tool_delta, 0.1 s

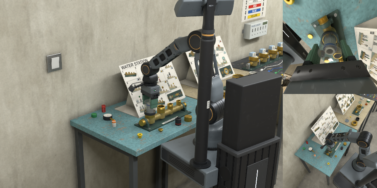R 44 764 1927, 0 100 0, -53 0 85, 58. Camera 885, 0 35 94, 100 0 0

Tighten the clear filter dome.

R500500498500500539492
